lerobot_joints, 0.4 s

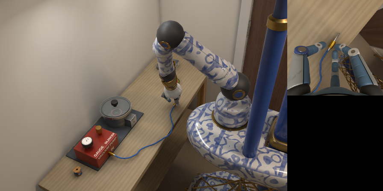R joints -32 41 -40 136 28 10 141, 371 -112 42, 1 -35 -94, -98 -19 6, 21, tips 0 -35 146, 11 0 148, -7 4 146. Torso joints 565. Base. Camera -144 919 1066, 44 -63 -64, -86 -51 -9
{"j1.pos": -32.0, "j2.pos": 41.2, "j3.pos": -40.1, "j4.pos": 136.5, "j5.pos": 27.8, "j6.pos": 10.1, "j7.pos": 140.8, "grip.pos": 15, "thumb_x.pos": 0.0, "thumb_y.pos": -35.4, "thumb_z.pos": 146.2, "index_x.pos": 11.4, "index_y.pos": 0.1, "index_z.pos": 147.6, "middle_x.pos": -7.2, "middle_y.pos": 3.8, "middle_z.pos": 146.3, "t1.pos": 565.3, "forward.pos": 0.0, "left.pos": 0.0, "turn_left.pos": 0.0}

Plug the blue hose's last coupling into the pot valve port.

{"j1.pos": -31.4, "j2.pos": 42.6, "j3.pos": -39.6, "j4.pos": 136.0, "j5.pos": 30.0, "j6.pos": 10.6, "j7.pos": 142.8, "grip.pos": 15, "thumb_x.pos": 0.0, "thumb_y.pos": -35.5, "thumb_z.pos": 146.2, "index_x.pos": 11.2, "index_y.pos": -0.1, "index_z.pos": 147.5, "middle_x.pos": -7.2, "middle_y.pos": 4.0, "middle_z.pos": 146.7, "t1.pos": 565.4, "forward.pos": 0.0, "left.pos": 0.0, "turn_left.pos": 0.0}
